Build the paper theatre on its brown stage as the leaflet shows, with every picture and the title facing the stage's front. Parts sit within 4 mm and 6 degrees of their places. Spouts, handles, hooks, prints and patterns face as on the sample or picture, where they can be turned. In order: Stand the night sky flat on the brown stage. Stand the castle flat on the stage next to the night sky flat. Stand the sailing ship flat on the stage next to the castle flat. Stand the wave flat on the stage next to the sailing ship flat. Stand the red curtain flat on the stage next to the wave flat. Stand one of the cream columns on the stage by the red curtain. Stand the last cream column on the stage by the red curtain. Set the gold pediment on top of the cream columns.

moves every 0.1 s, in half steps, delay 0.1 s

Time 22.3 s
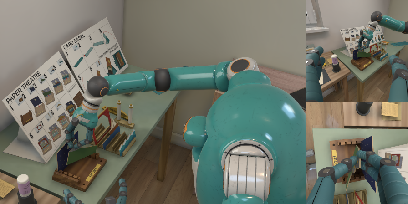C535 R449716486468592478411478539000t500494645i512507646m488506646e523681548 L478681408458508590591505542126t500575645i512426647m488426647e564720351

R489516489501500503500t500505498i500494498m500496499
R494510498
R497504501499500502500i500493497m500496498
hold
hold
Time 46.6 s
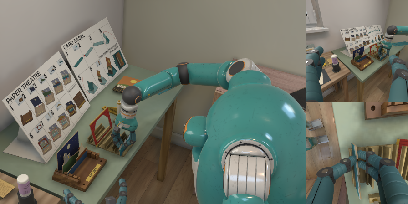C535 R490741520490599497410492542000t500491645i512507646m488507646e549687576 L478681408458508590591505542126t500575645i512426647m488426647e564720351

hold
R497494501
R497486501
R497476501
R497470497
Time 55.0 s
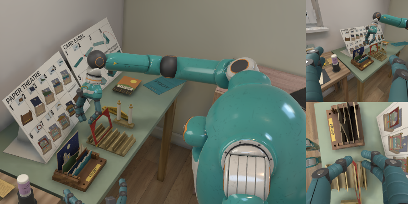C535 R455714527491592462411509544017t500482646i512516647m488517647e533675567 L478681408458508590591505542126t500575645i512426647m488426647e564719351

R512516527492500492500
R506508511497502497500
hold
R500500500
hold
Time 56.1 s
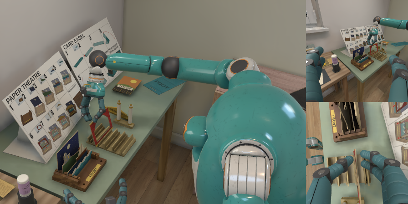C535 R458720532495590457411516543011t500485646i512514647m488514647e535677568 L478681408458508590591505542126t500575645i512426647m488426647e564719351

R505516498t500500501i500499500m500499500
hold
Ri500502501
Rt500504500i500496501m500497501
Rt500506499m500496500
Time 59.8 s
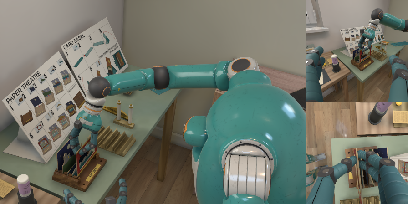C535 R456713478476592470409490541000t500493645i512507646m488507646e522677547 L478681408458508590591505542126t500575645i512426647m488426647e564719351

hold
R500502500502500501500
R499504502
R499506502504500502500
R499508502
R498506499504502502500
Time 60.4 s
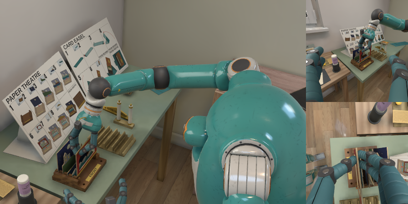C535 R456714478476593471409489541000t500493645i512507646m488507646e522677547 L478681408458508590591505542126t500575645i512426647m488426647e564719351

hold
hold
Rt500515492i500487494m500487493
hold
hold
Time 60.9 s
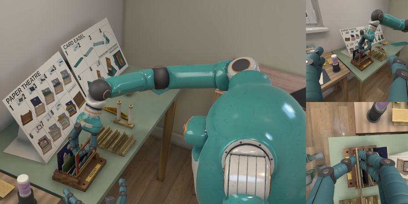C535 R456714478475593473410487541000t500493645i512507647m488507646e522677547 L478681408458508590591505542126t500575645i512426647m488426647e564719351

R499504502501500498500
R501506503
R502508501
R500510500
R500510500
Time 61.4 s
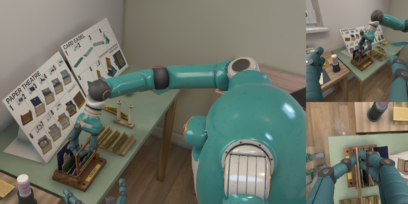C535 R456715478475593473410488541000t500493645i512507647m488507646e522678547 L478681408458508590591505542126t500575645i512426647m488426647e564719351

R501508498e500510494
R499506497
R499506497
R499506497
R502508501497500501500
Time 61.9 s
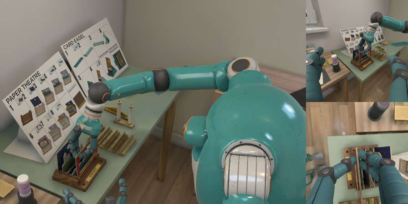C535 R455717478475593473410488541000t500493645i512507647m488507646e522680546 L478681408458508590591505542126t500575645i512426647m488426647e564719351

R500508504496500500500
R501510507496500500500
R502512505497500501500
R501512503497500501500
R501512503m500489495
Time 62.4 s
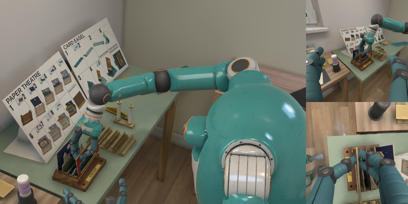C535 R456720479475592471410489541000t500493645i512507647m488507645e524682548 L478681408458508590591505542126t500575645i512426647m488426647e564719351

R501512503
R501508503499500502500
R500500500500500500500
hold
hold
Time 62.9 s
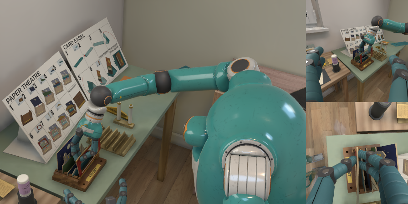C535 R456721479475592470410489542000t500493645i512508647m488506645e524682548 L479681408458508590591505542126t500575645i512426647m488426647e564719351

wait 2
Ri500485493m500490497
hold
R498498499499500502500
R498494499
R497490497
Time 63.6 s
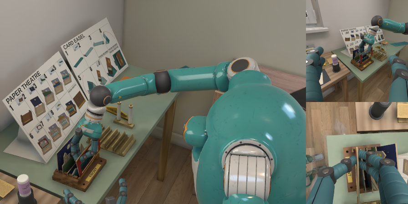C535 R456721479475592471410489542000t500493645i512508647m488507645e524682548 L478681408458508590591505542126t500575645i512426647m488426647e564719351

R498486495
R499484493500500500500
R498484495503500499500
R499484497
R500484500
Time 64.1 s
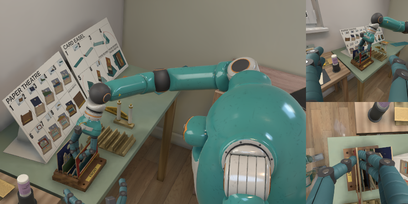C535 R455718478475592472410488541000t500493645i512507647m488508646e523680547 L478681408458508590591505542126t500575645i512426647m488426647e564719351

R501486503m500488494
R501488503
R500492500
R500496500
hold
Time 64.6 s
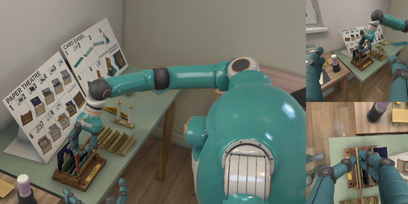C535 R456714478475593472410488541000t500493645i512507647m488507646e522678547 L478681408458508590591505542126t500575645i512426647m488426647e564719351

hold
R499502502
R501502503499498502500
R501502503497498503500
R501502503
R500502500497498501500
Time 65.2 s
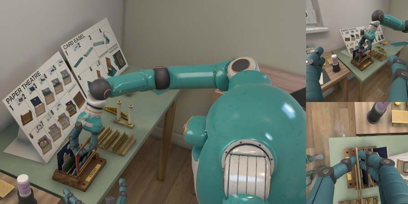C535 R456714478474592470410487541000t500493645i512507647m488507646e523679548 L478681408458508590591505542126t500575645i512426647m488426647e564719351

hold
R500500500
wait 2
R500504500500502500500
R498506499498502499500
R501508498
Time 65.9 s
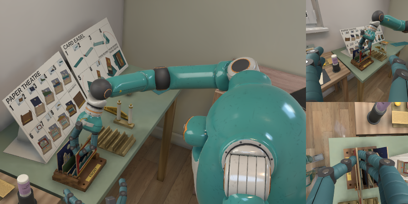C535 R456715479474591469409487541000t500493645i512507647m488507646e523679549 L478681408458508590591505542126t500575645i512426647m488426647e564719351

R500510500
R500510500
R499508497
R499506497
R499506497
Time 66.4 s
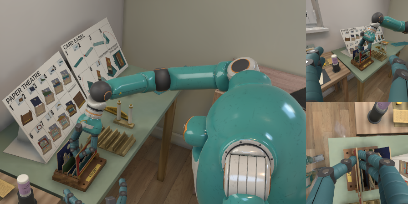C535 R456717478474591469410488541000t500493645i512507647m488507646e524680548 L478681408458508590591505542126t500575645i512426647m488426647e564719351

R500506500
R501508503497500501500
R502510505495500502500
R502510505
R501510503497500501500
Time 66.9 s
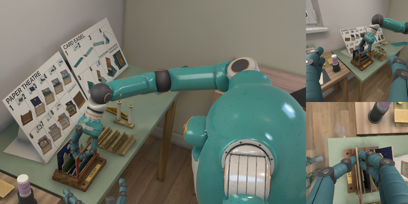C535 R456719478473591467410488541000t500493645i512507647m488507646e525682549 L478681408458508590591505542126t500575645i512426647m488426647e564719351

R501512503497500501500
R501512503
R500508500
R500506500
hold
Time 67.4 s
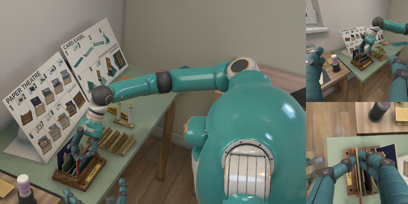C535 R456722479473590466410488541000t500493645i512507647m488507646e526684550 L478681408458508590591505542126t500575645i512426647m488426647e564719351

hold
Rt500510496i500491496m500492497
Rt500502499i500498499m500498499
Rt500499500i500501500m500501500
Rt500498500i500502500m500502500
Rt500497500i500503500m500503500
Rt500496500i500504500m500504500
hold
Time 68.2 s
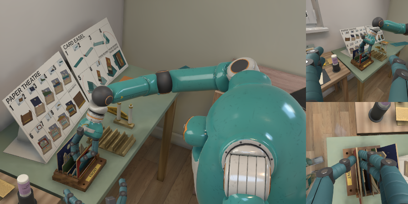C535 R456722479473590466410488541004t500489645i512510647m488510646e526684550 L478681408458508590591505542126t500575645i512426647m488426647e564719351

Ri500503500
Rt500498500
hold
R500496500
R502488505500502500500
R505478513500508500500
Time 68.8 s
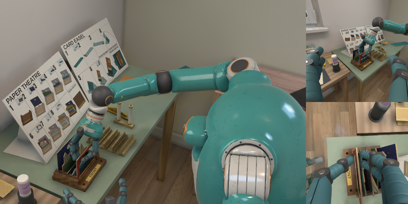C535 R456722479473590466410488542010t500486645i512513647m488513646e526684550 L478681408458508590591505542126t500575645i512426647m488426647e564719351

R511474526500516496500
R518474545501524492500t500494500i500506499m500506500
R525478565502536490500t500490500i500509499m500510500e523498538
R531484580502544490500
R536490589503550488500
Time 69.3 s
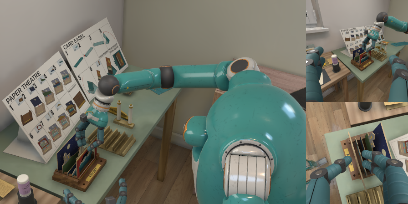C535 R460715491470592473421492561023t500479645i512519646m488519646e529682557 L478681408458508590591505542126t500575645i512426647m488426647e564719351

R536492594504552486500
R537494596504554484500
R538494594504554484500
R537494596504554486500e536494539
R537492596504556486500e536494537
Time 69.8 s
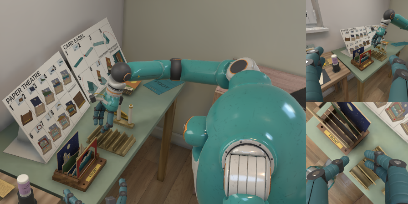C535 R470713517473596491459497591030t500476645i512522646m488523647e539680570 L478681408458508590591505542126t500575645i512426647m488426647e564719351

R537494596504556486500e537492535
R540494595504554486500e538480538
R543496592504554486500e540464545
R547496589504554486500e543448547
R552498587504552486500e545452543
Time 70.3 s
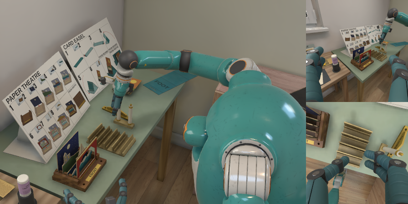C535 R482712543484599505509496600030t500476645i512522646m488523647e550676581 L478681408458508590591505542126t500575645i512426647m488426647e564719351

R551500580503550488500
R545510569503544488500
R533506555502534490500
R522512535502522494500
R513512521502512496500
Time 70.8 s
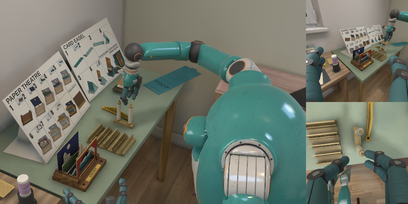C535 R493713562497599511546491588030t500476645i512522646m488523647e561668589 L478681408458508590591505542126t500575645i512426647m488426647e564720351

R505508509
hold
R500500500500500500500
hold
R500502500
R502514501
R504526502499502497500t500505500i500496500m500496500
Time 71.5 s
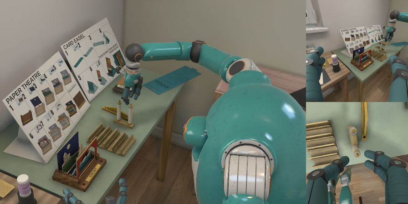C535 R495715563498599512549491586030t500476645i512522646m488523647e563669590 L478681408458508590591505542126t500575645i512426647m488426647e564720351

R504534502t500503500i500498500m500498500
R502536501t500501500i500500501m500499500
R500536500t500502500i500499500m500498500
R500532500t500507498i500495499m500495499
R500524500t500501500i500499500m500499500
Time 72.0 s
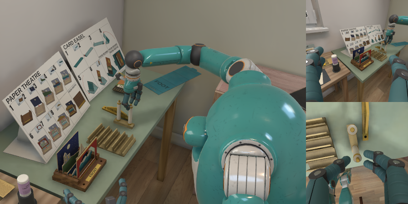C535 R495723564500599511550491586025t500479645i512521647m488521647e563672590 L478681408458508590591505542126t500575645i512426647m488426647e564720351

R500514500t500504499i500496499m500496499
R500506500t500498501i500500501m500500501
R500502500
Rt500500501i500500501m500500501
Rt500504501i500495500m500495500
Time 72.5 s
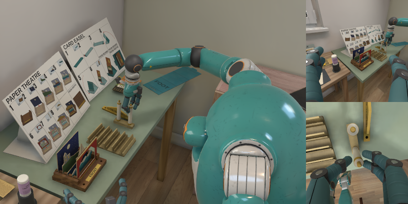C535 R495727564500599511550491586020t500481645i512518647m488518647e563673589 L478681408458508590591505542126t500575645i512426647m488426647e564720351

Ri500494500m500494500
Rt500505500i500494500m500494500
Rt500506500i500494500m500494500
Rt500501500i500494500m500494500
Rt500504498i500497498m500497498
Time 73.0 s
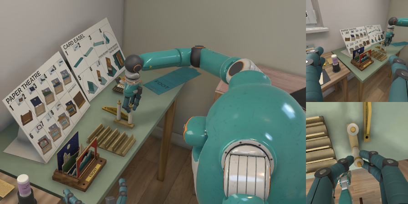C535 R495727563500599511550491586009t500486647i512512648m488512648e563673589 L478681408458508590591505542126t500575645i512426647m488426647e564720351

Rt500509496i500494497m500494497
Rt500515493i500491495m500492495
Rm500491496
Rt500514494i500490496m500490496
hold
hold
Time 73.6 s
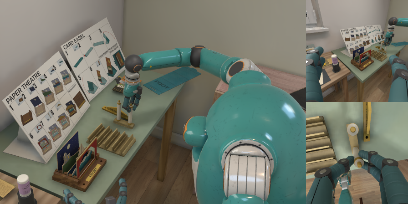C535 R495727564500599511550491586006t500488645i512511646m488511646e563673589 L478681408458508590591505542126t500575645i512426647m488426647e564720351

R500492500
R499484497
R496476490
R490472476
R482468455
R475468437e448484478
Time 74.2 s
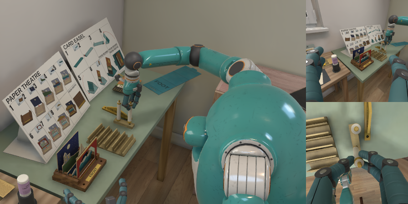C535 R494722561500599511550491586006t500488645i512511646m488511646e561672589 L479681408458508590591505542126t500575645i512426647m488426647e564720351

R468474417e434474470
R463480404e425472462
R463490397e422476454
R464492396e425486446
R464494396e428486439
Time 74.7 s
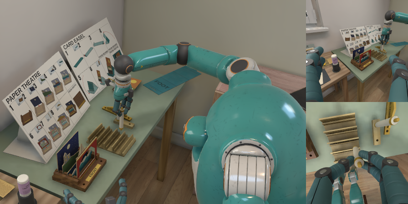C535 R486716539500599512550490586006t500488645i512511646m488511646e544667580 L478681408458508590591505542126t500575645i512426647m488426647e564720351

R466498396e430486434
R465500394e435492427
R466502395
R465498394
R465500394
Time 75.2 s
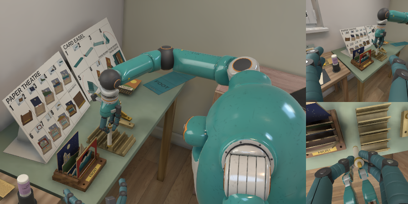C535 R476715508500599512550489586006t500488645i512511646m488511646e522664556 L478681408458508590591505542126t500575645i512426647m488426647e564719351

R464502396
R464504396
R463506402
R464508411
R470512428
